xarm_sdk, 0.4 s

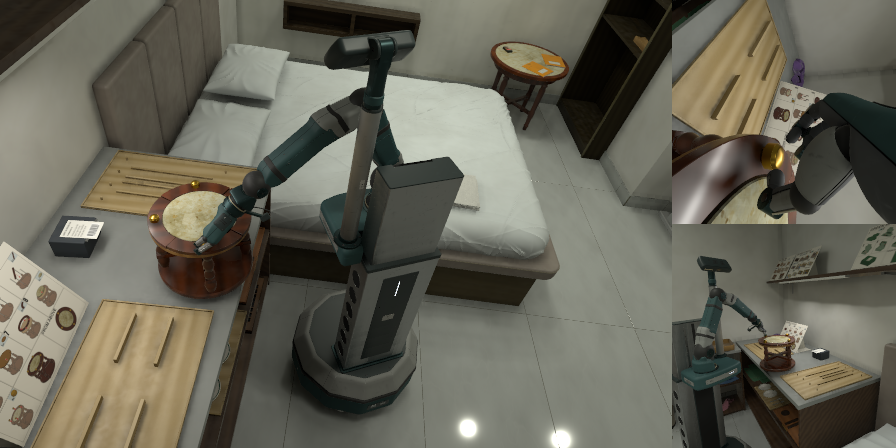R -29 608 1035, 40 44 -81, -74 67 0, 23, tips 16 21 107, 17 74 107, 6 43 74. Base. Camera -960 663 2048, 63 -31 -71, -34 -93 11
arm.set_servo_cartesian([-29.1, 607.8, 1034.7, 179.9, 36.4, -132.0])
arm.set_gripper_position(202)
arm.move_thumb(16.4, 20.7, 106.6)
arm.move_index(16.6, 73.7, 107.1)
arm.move_middle(6.5, 43.3, 74.5)
base.move(0.0, 0.0, 0.0)

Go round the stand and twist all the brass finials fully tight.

arm.set_servo_cartesian([-29.2, 607.4, 1024.3, 180.2, 36.9, -131.3])
arm.set_gripper_position(205)
arm.move_thumb(16.3, 20.4, 106.1)
arm.move_index(16.5, 73.2, 107.8)
arm.move_middle(6.5, 43.7, 73.8)
